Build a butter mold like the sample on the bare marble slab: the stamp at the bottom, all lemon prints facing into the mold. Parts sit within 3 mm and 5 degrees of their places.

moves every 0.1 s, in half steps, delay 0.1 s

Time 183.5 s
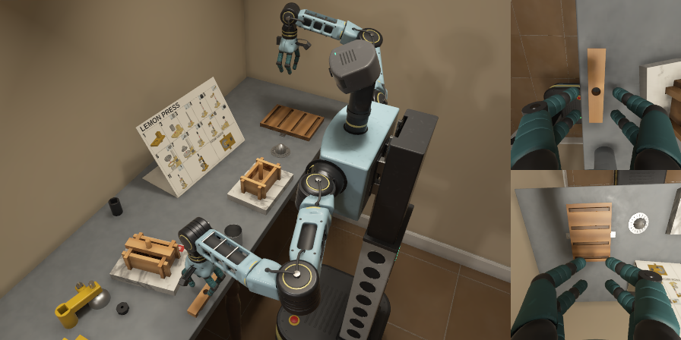C542 R534708633500600500450500413026t518479631i519521630m481521631r481480631e604673608 L464765418501600500412500548045t519530631i519469631m481470631r481530631e525700373

L502558498500498502500
L502548500
L502534500
L502520500
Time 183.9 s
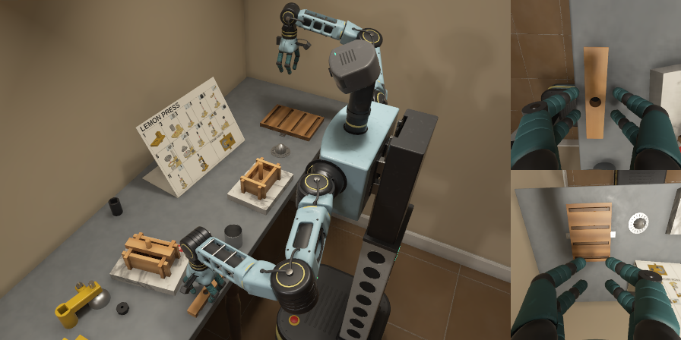C542 R534708633500600500450500413026t518479631i519521630m481521631r481480631e604673608 L464774418500600500412500547045t519530631i519469631m481470631r481530631e524699374

hold
hold
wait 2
Lt500496500i500505500m500505500r500495500
hold
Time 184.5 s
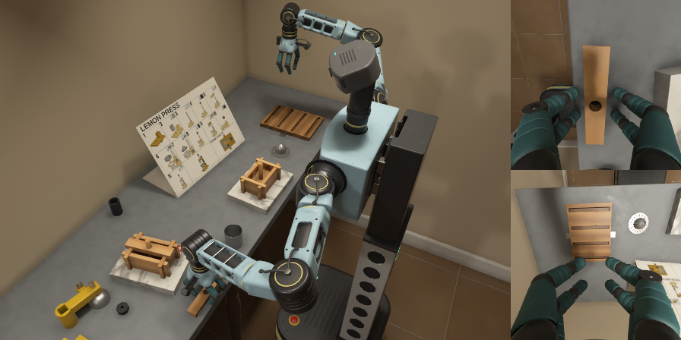C542 R534708633500600500450500413026t518479631i519521630m481521631r481480631e604673608 L464775418500600500412500547045t519530631i519470631m481470631r481530631e523699374

Lt500495500i500505500r500495500
Lt500496500i500505500m500505500r500495500
Lt500496500i500505500m500505500r500495500
Lt500496500i500505500m500505500r500495500
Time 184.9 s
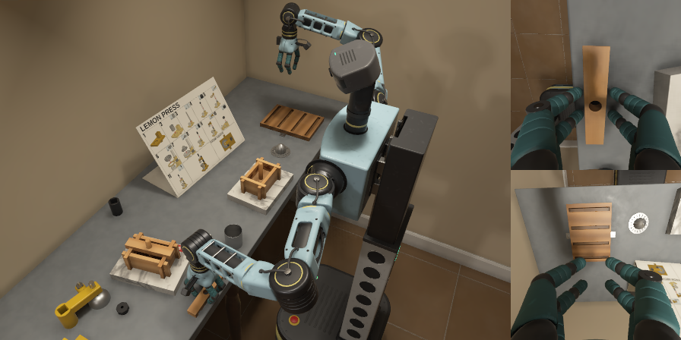C542 R534708633500600500450500413026t518479631i519521630m481521631r481480631e604673608 L464775418500600500412500547033t519525631i519475631m481475631r481524631e523699374

Lt500496500i500505500m500505500r500495500
Lt500496500i500505500m500502500r500499500
Lt500498500i500505499m500505499r500495499
Lt500492497i500514495m500514495r500485495
Lt500486495i500522491m500523491r500476491
Lt500485494i500524490m500524490r500475489
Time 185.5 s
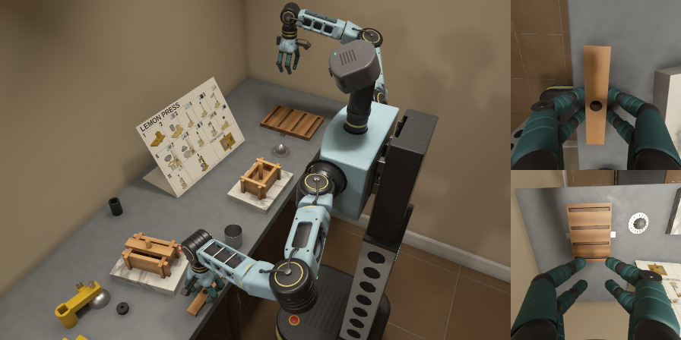C542 R534708633500600500450500413026t518479631i519521630m481521631r481480631e604673608 L464775418500600500412500547025t519521630i519480631m481479631r481520631e523699374

L502494500
L502484500
L502470500i500524490m500524490
L502458498e512504497
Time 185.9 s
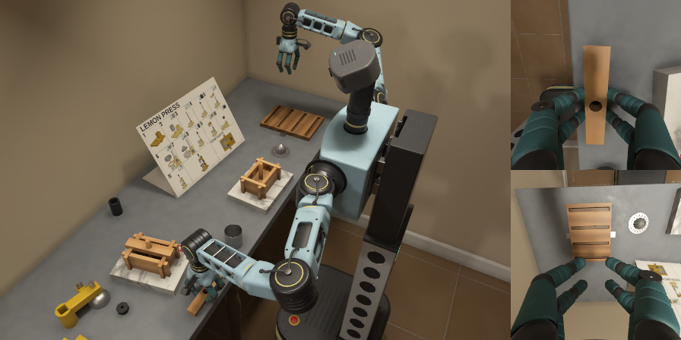C542 R534708633500600500450500413026t518479631i519521630m481521631r481480631e604673608 L464773418500600500412500547024t519520630i519480631m481479631r481520631e524699374

L502446498e514510497
L502436500e512508497
L502438500
L502448500
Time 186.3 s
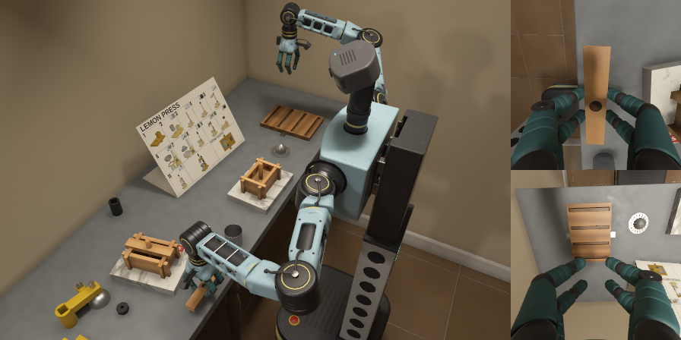C542 R534708633500600500450500413026t518479631i519521630m481521631r481480631e604673608 L464764418499600500412499547024t519520630i519480631m481479631r481520631e526700373

L502466500
hold
hold
hold
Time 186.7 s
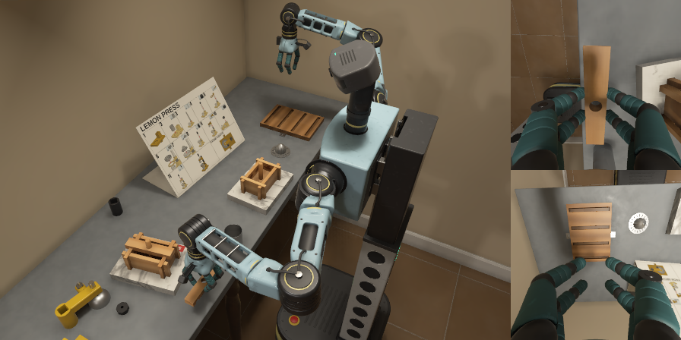C542 R534708633500600500450500413026t518479631i519521630m481521631r481480631e604673608 L464760418500600500412500547024t519520630i519480631m481479631r481520631e526700373

hold
L502488500
L502472500
L503444508
L504420518500502500500
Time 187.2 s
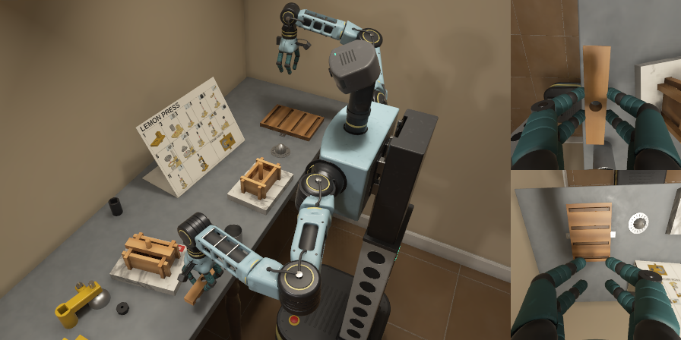C542 R534708633500600500450500413026t518479631i519521630m481521631r481480631e604673608 L464758418500600500412500547024t519520630i519480631m481479631r481520631e526700373

L508404541
L513400567
L520416596
L524438618
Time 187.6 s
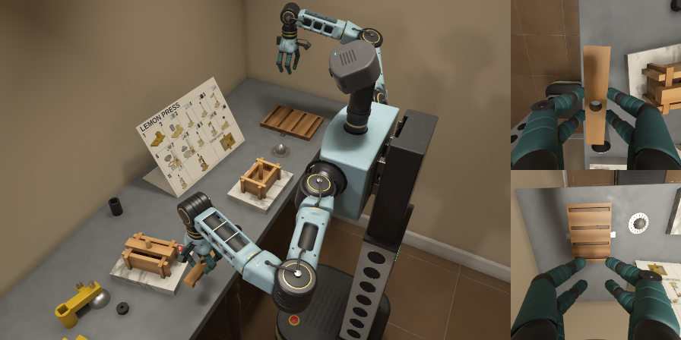C542 R534708633500600500450500413026t518479631i519521630m481521631r481480631e604673608 L465742427499600500412499547024t519520630i519480631m481479631r481520631e521699375

L528466632
L530482638502502498500
L535492639
L539498641
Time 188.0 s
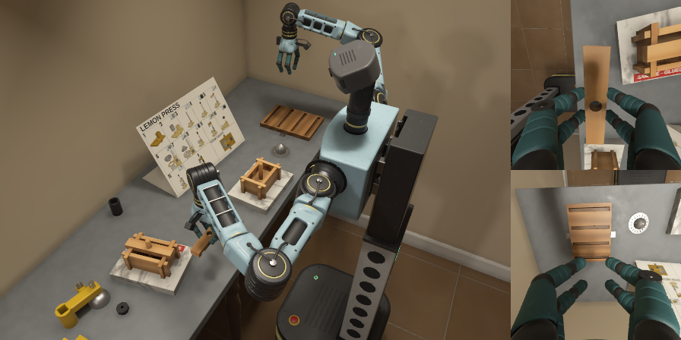C542 R534708633500600500450500413026t518479631i519521630m481521631r481480631e604673608 L469737448500600500412500548024t519520630i519480631m481479631r481520631e505696382

L545498640e402476581
L548498638
L554498635502502500500
L558498633
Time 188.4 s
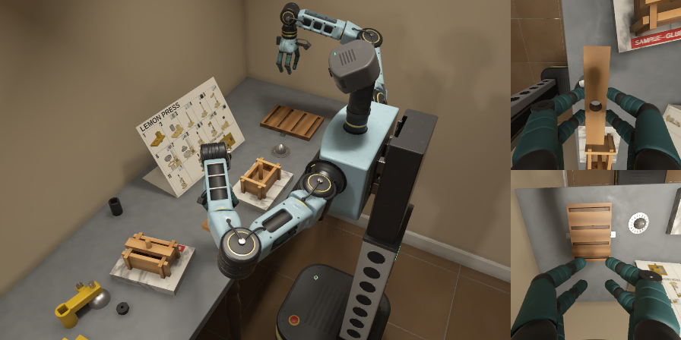C542 R534708633500600500450500413026t518479631i519521630m481521631r481480631e604673608 L476737470500600500412500548024t519520630i519480631m481479631r481520631e490692395

L560500633
L564498632
L566500632
L570498630e456474641
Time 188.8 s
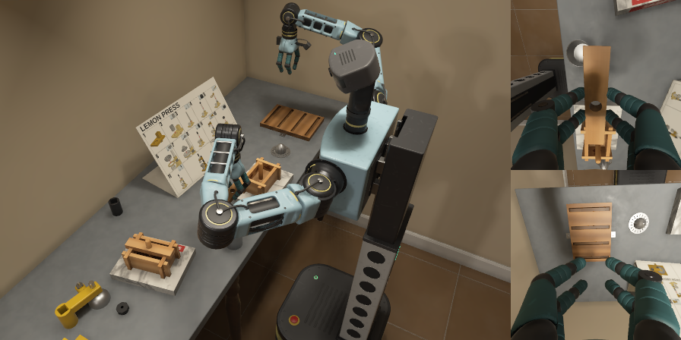C542 R534708633500600500450500413026t518479631i519521630m481521631r481480631e604673608 L485737491500600500413500549024t519520630i519480631m481479631r481520631e478689415

L570500630
L572498627502502500500
L569498622
L564498614
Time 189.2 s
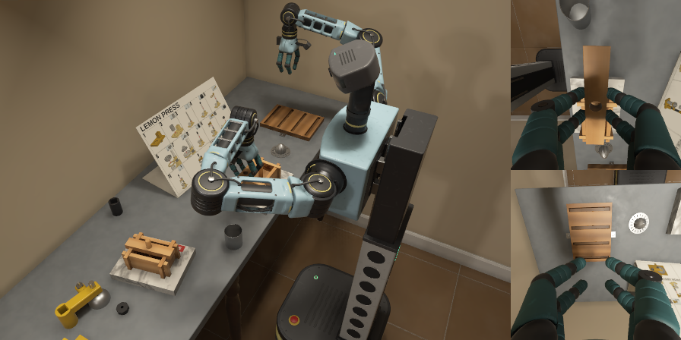C542 R534709633500600500450500413026t518479631i519521630m481521631r481480631e604673608 L496736511500600499413500550024t519520630i519480631m481479631r481520631e474685438

L557500601
L547502584504500500500
L537508565
L529514549
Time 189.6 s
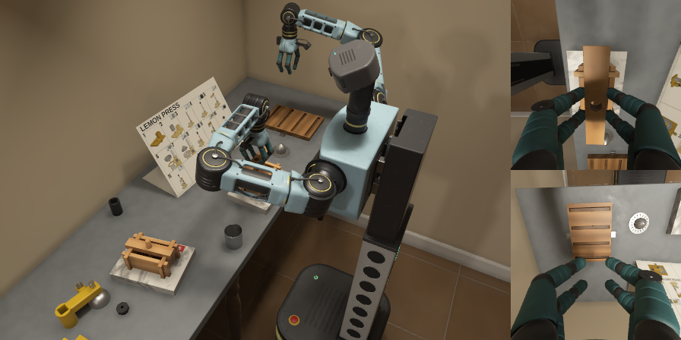C542 R534709633500600500450500413026t518479631i519521630m481521631r481480631e604673608 L504737526500600500413500550024t519520630i519480631m481479631r481520631e475684455

L519520530
L512520517
L505516506
L502508500
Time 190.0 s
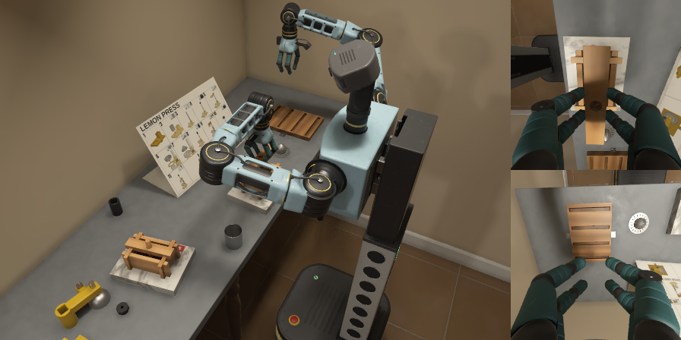C542 R534709633500600500450500413026t518479631i519521630m481521631r481480631e604673608 L506740530500600500413500550024t519520630i519480631m481479631r481520631e476686459

hold
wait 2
Lt500487496i500524489r500477490
hold
hold
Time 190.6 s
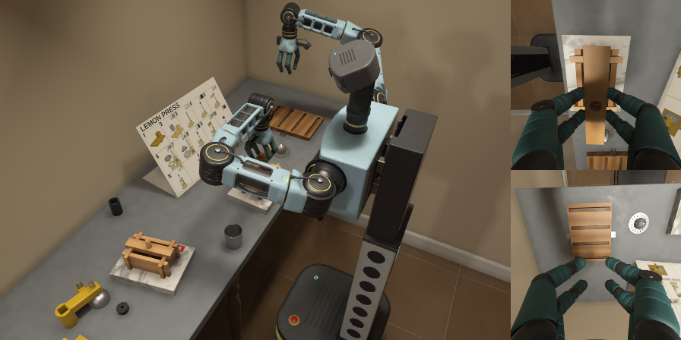C542 R534709633500600500450500413026t518479631i519521630m481521631r481480631e604673608 L506740530500600501413500550024t519520630i519480631m481480631r481520631e476686459

hold
hold
L500500496
hold
hold
L502498496
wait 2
L502500498
L502504498
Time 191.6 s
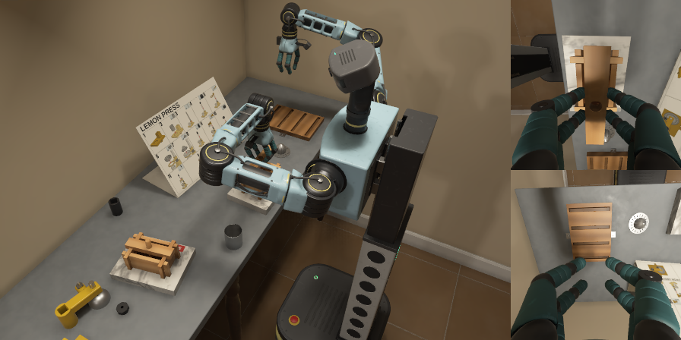C542 R534709633500600500450500413026t518479631i519521630m481521631r481480631e604673608 L506740530500600501413500550024t519520630i519480631m481480631r481520631e476686459

L500508498500498500500
L500512498
L502512498
L502514498
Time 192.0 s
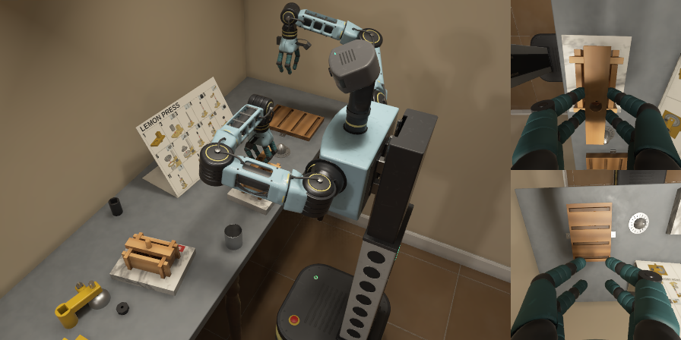C542 R534709633500600500450500413026t518479631i519521630m481521631r481480631e604673608 L506742530500600500413500549024t519520630i519480631m481480631r481520631e476686459

L502512498
L502514498
L500512496
L500514496
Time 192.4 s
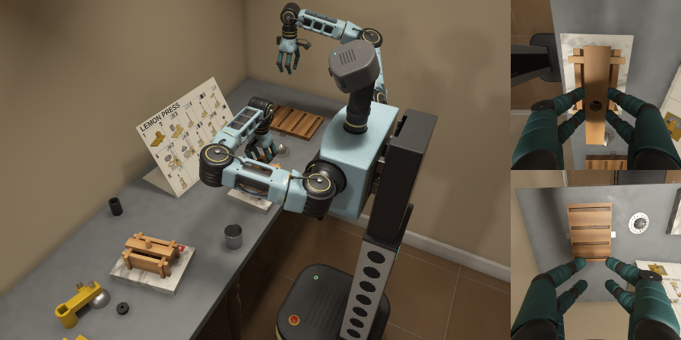C542 R534709633500600500450500413026t518479631i519521630m481521631r481480631e604673608 L506744530500600501413500549024t519520630i519480631m481480631r481520631e476688459

L500514496
L502514498
L502514498
L502514498
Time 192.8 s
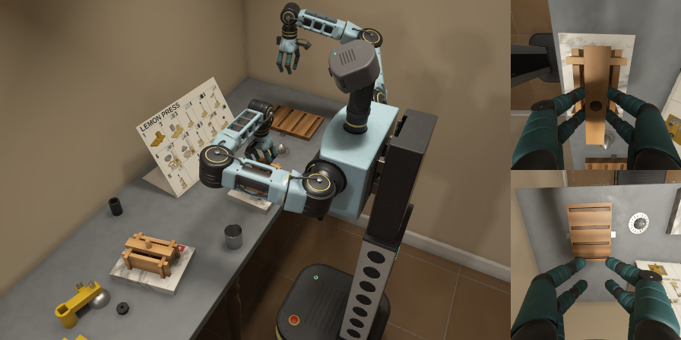C542 R534709633500600500450500413026t518479631i519521630m481521631r481480631e604673608 L506747530500600500413500549024t519520630i519480631m481480631r481520631e476689459

L502512498
L502512496
L502512496
L500514496
